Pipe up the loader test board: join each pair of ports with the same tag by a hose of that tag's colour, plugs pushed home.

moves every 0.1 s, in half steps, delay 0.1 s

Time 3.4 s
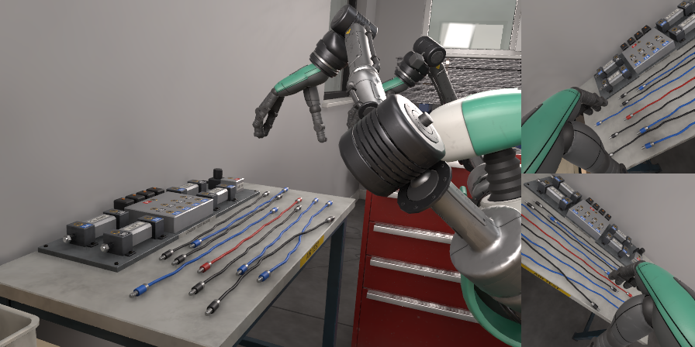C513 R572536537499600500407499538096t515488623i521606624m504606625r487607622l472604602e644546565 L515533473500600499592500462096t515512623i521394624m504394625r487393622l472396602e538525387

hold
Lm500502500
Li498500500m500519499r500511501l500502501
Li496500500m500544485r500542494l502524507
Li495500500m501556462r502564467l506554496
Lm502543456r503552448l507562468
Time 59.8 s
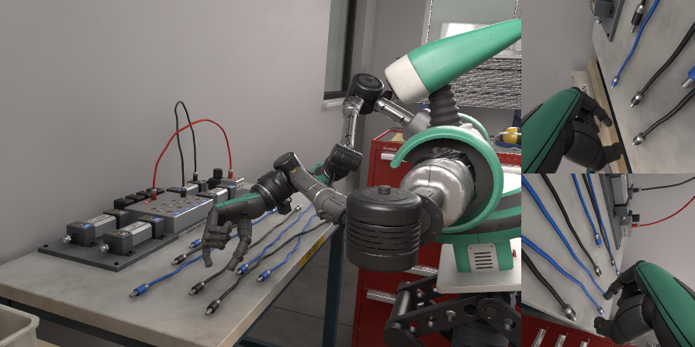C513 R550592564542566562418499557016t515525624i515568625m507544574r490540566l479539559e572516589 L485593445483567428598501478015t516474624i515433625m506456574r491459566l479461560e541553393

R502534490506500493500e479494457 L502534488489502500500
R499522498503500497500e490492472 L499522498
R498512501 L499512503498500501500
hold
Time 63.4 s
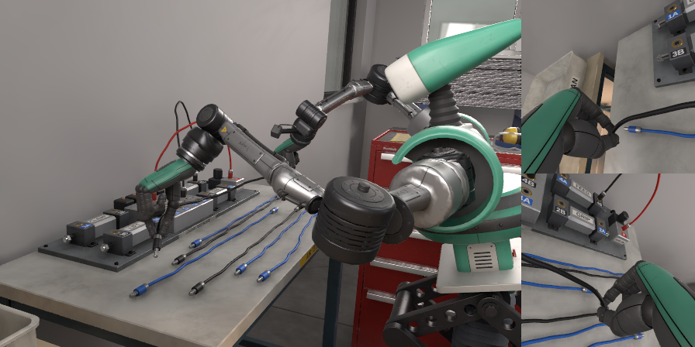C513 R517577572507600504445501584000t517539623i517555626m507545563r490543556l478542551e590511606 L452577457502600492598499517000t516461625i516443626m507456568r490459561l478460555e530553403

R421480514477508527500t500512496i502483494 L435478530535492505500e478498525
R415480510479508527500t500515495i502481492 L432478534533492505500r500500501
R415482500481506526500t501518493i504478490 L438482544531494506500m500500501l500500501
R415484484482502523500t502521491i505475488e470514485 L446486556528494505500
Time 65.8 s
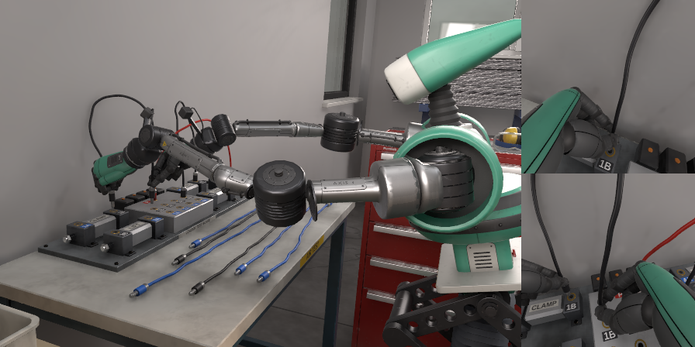C513 R435575539449577462441501581000t519539624i521555627m507545564r490542557l478542552e555543566 L411578530485577562597499524000t515461625i516443626m507456569r490459561l479460556e510558455

Rl500500499
Lm500500499
hold
hold
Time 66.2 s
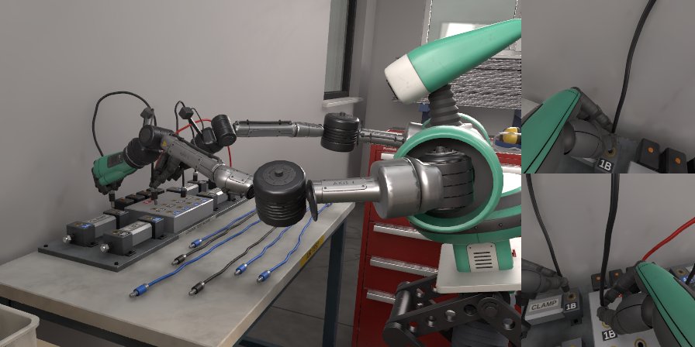C513 R435576539449577462441501581000t516540624i517555626m507545563r490543556l478542551e555543566 L411578530485577562597499524000t515461625i516443626m507456568r490459561l479460555e510558455

hold
hold
hold
hold
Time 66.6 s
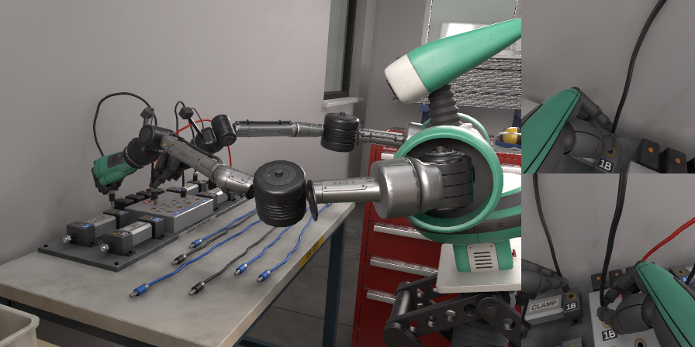C513 R435576539449577462441501581000t516540624i517555626m507545563r490543556l478542551e555543566 L411578530485577562597499524000t515461625i516443626m507456568r490459561l479460555e510558455

hold
hold
hold
hold
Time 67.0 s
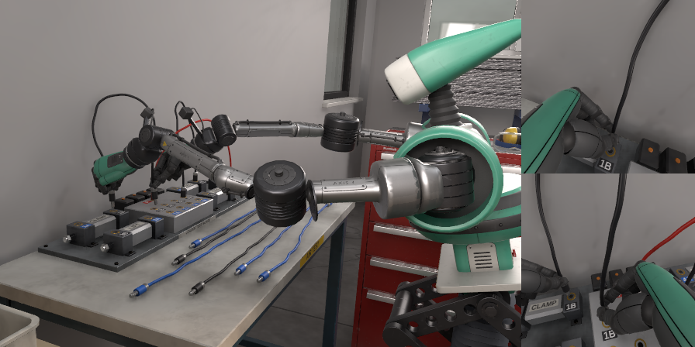C513 R435576539449577462441501581000t516540624i517555626m507545563r490543556l478542551e555543566 L411578530485577562597499524000t515461625i516443626m507456568r490459561l479460555e510558455

hold
hold
hold
hold
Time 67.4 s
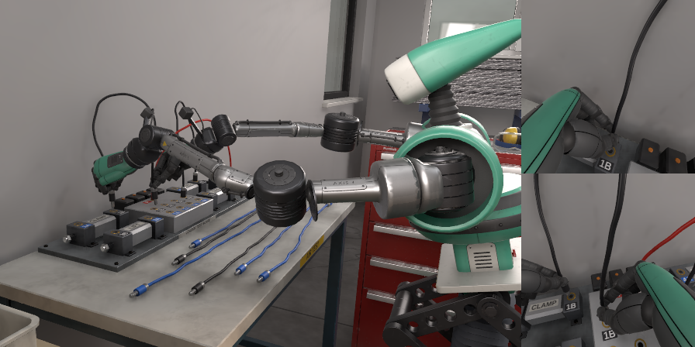C513 R435576539449577462441501581000t516540624i517555626m507545563r490543556l478542551e555543566 L411578530485577562597499524000t515461625i516443626m507456568r490459561l479460555e510558455

hold
hold
hold
hold
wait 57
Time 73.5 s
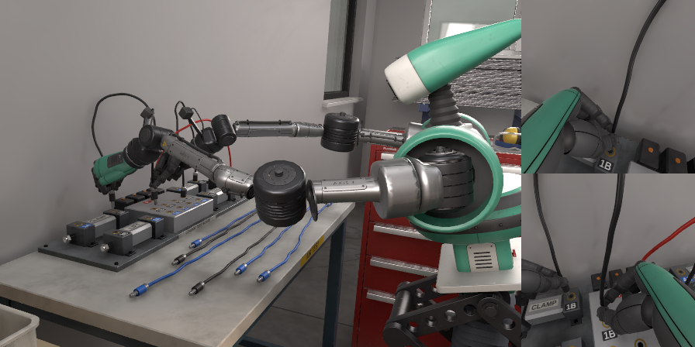C513 R435576539449577462441501581000t516540624i517555626m507545563r490543556l478542551e555543566 L411578530485577562597499524000t515461625i516443626m507456568r490459561l479460555e510558455

hold
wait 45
R496504500 L501502502
R491508499 L501506506
R493508499 L500506504
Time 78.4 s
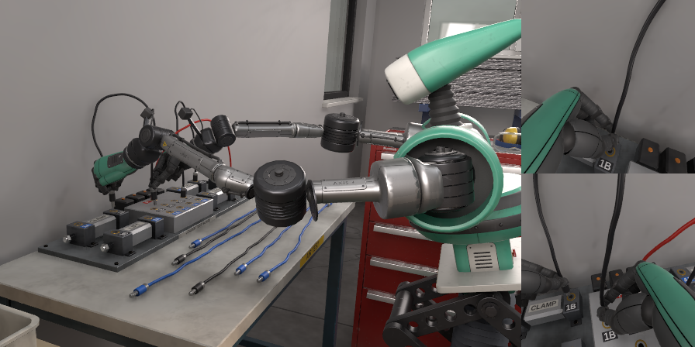C513 R434577539449577462441501581000t516540624i517555626m507545563r490543556l478542551e555544564 L411579531485577562597499524000t515461625i516443626m507456568r490459561l479460555e510559456

R498504501 L499504503
R502504499 L500504500
R502506499 L503506501
R500508500 L502508499
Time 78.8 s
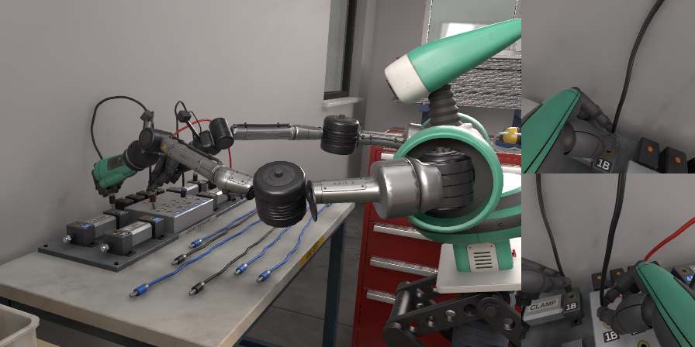C513 R434578539449577462441501581000t516540624i517555626m507545563r490543556l478542551e555544564 L411581531485577562597499524000t515461625i516443626m507456568r490459561l479460555e510559456

R500508500 L500510500
R502510499 L500512500
R502512499 L502512499
R500510500 L502510499
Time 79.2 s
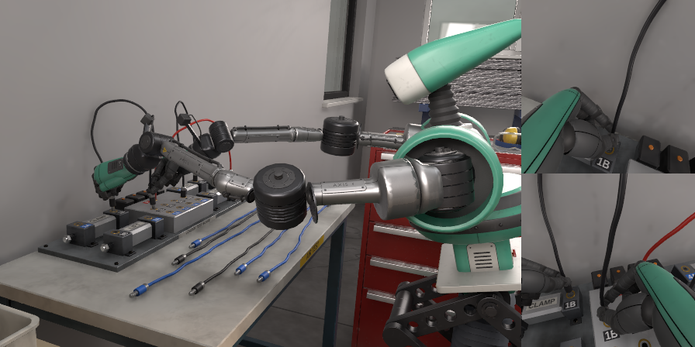C513 R434580539449577462441501581000t516540624i517555626m507545563r490543556l478542551e555545564 L412582531485577562597500524000t515461625i516443626m507456568r490459561l479460555e510560456

Rt500515494i502481492
Rt501517493i503478491
R500508500t501515494i504480492 Lm500500501l500500501
Rt500510497i502486495m500499501r499499501l501500501 Lr500500501
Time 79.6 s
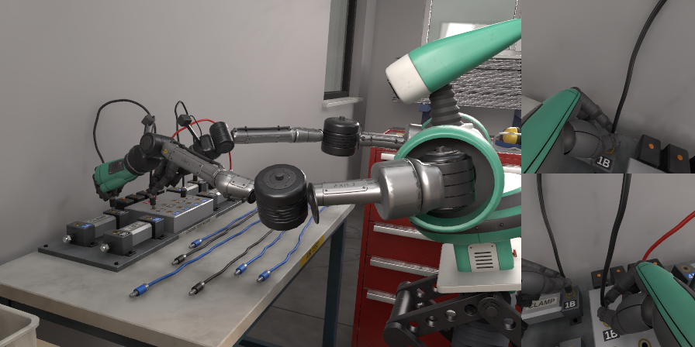C513 R434580539449577462441500581000t516539624i516555626m507545563r490543556l478542551e555545564 L412582531485577562597500524000t515461625i516443626m507456568r490459561l478460555e510560456

Rt500506498i502490496m500499503r500499503l501499503
Rt500507498m500499504r500498504l501499504 Lm500500501
Rt500508498i502488496m500499504
Ri502487496
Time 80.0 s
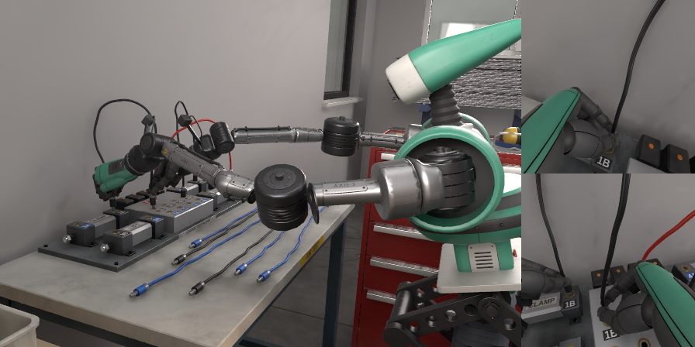C513 R434580539449577462441500581000t516540624i516556626m507544567r490541560l479540555e555546564 L412582531485577562597500524000t515461625i516443626m507456569r490459562l478460556e510560456

Rt500506499i502489497m500500502r500500501 L499508498498500501500
R502510499503500501500t500506498r500500501l500499501 L501510497497500503500
R506512499504500505500t500507498i502488496e503510523 L504512498498500505500
R509512501507500506500r500500501e503512527 L506514498497498508500
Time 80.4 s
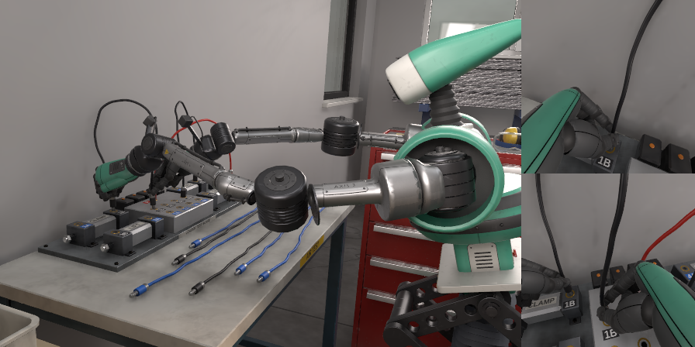C513 R435580539447576464441497581000t517540624i517555627m507544569r490541561l478540555e555546567 L412583530482577562597504524000t515461625i516443626m507456570r490459562l478460556e511561454

R507514501507502506500i501488496e502512521 L505516496498498510500
R503524501t499509497i501486495 L504524498498500505500
R499534498t499507498i501489496 L499532498
R500542500 L497546499
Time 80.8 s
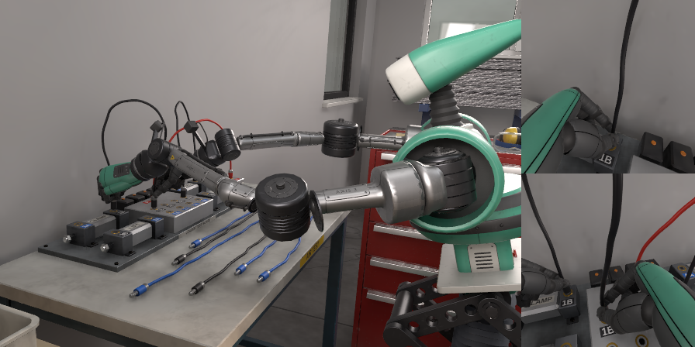C513 R436582539444575466442493581000t517540624i517556627m507544569r490541562l478539556e556548569 L413584530477576562597509525000t516461625i516443626m507456570r490459562l478460556e511564451

R498556501501500497500m500500501e502536499 L496558500
R496560500 L494562501
R493562499i500488496l501500501 L492564501
hold
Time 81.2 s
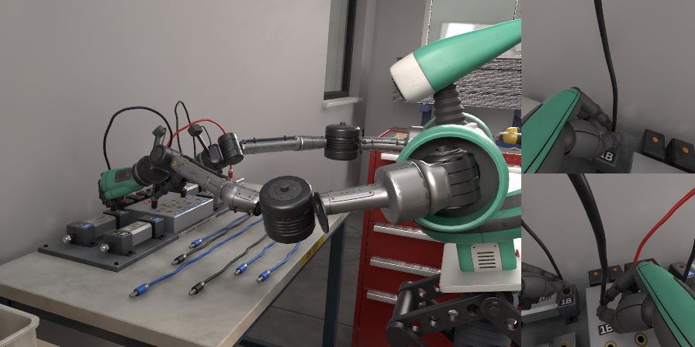C513 R437583539442574466442491581000t517540624i518557627m507544570r490541562l478539556e556551570 L414586530476575562596510525000t519459625i516440627m507456570r490459562l478460556e512566451

R490556498r500500501 L493552503
R492538497 L493538503
R493526499 L493524503
R493512499 L493510503
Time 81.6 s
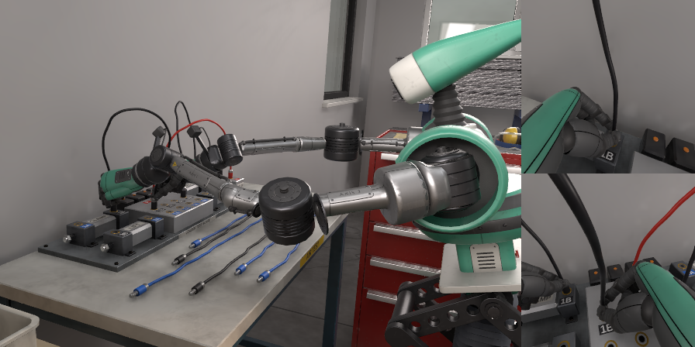C513 R436583539443575466442492581000t516540624i517556627m507544570r490541562l479539557e556551570 L413586530477576561596509525000t519459625i516440627m507456570r490459562l478460556e511566450

R495500498 L494498502e496484502
R497494499 L496494502
R498492501 L498490501
Rt500507498i502486496
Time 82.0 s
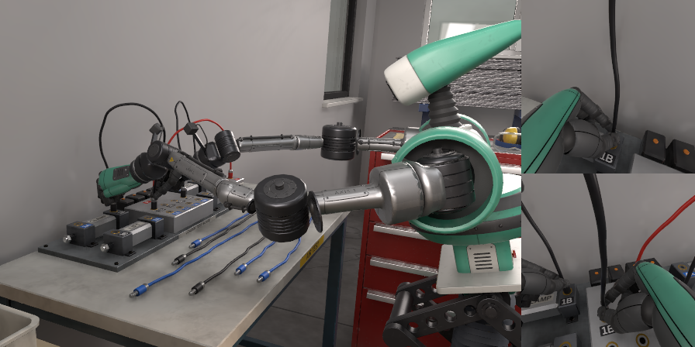C513 R436582539445576466442493581000t516540624i516556627m507544570r490541562l479539557e556550570 L413585530479577560597508525000t517461625i516443627m507456570r490459562l478460556e511564450

R500494500t500509497i502485495m500500499r500500499l500501499
Rt501511496i503484494r500500498l500501498
Rt501513495i503483494m500500498 Li502511497
Rt501514495i503481493
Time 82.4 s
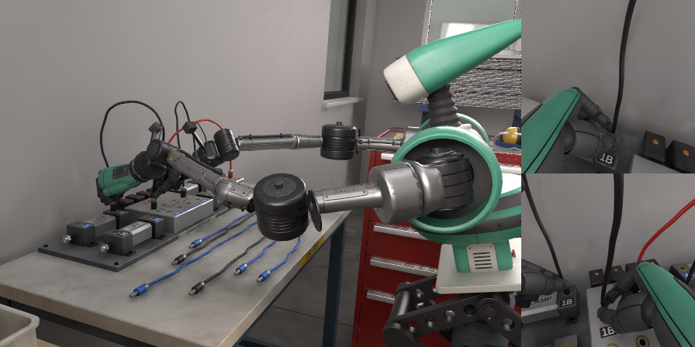C513 R436582539445576466442493581000t516540624i516556627m507544569r490541561l479540555e556550569 L413585530479577560597507525000t516461625i516443626m507456570r490459562l478460556e511563451

Rt501515495i503480493
Rt501516494i504479492r500500499 L503496501i502511496
Rt501518493i504478491m500500499l500500499 Lt500489496
Rt501519493i504478491
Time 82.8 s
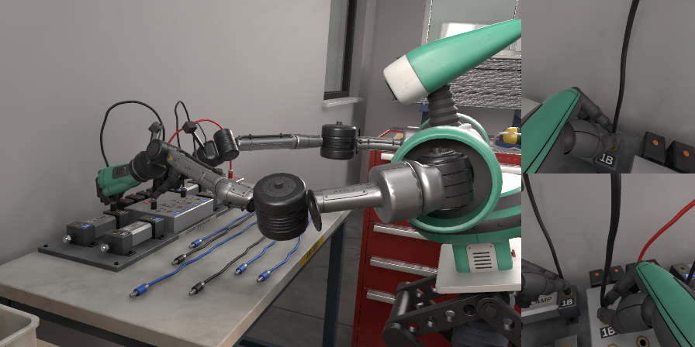C513 R435582539445576466442493581000t516539625i516555626m507544568r490541560l479540554e556549569 L412585530479577560597507525000t516461625i516444626m507456570r490459562l478460556e511563451

Rt501520492i504477490m500500499r499501499
Rt502521492i505475490m500500499
Rt502522491i505474489m500500499r500501499l500501499
Rt502523490i505473488m500500498r500500499
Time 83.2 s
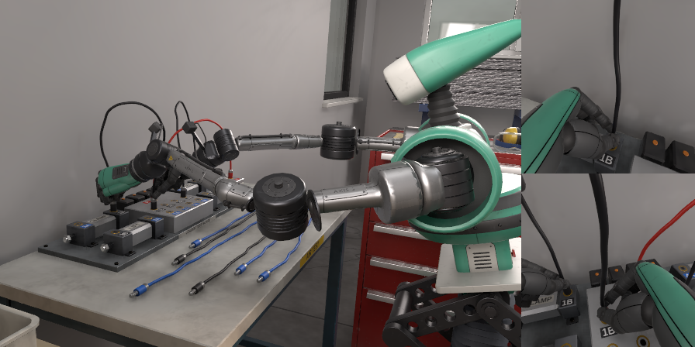C513 R435582539445576466442493581000t515539625i516554626m507544566r490542559l478541554e556549569 L412585530479577560597507525000t516461625i516444626m507456570r490459562l478460556e511563451

Rt502525489i505473487r500500498
Rt502526489i505472487l500500499
Rt503526488i506470486m500501499r500501499
Rt503527488i506469485r500501499
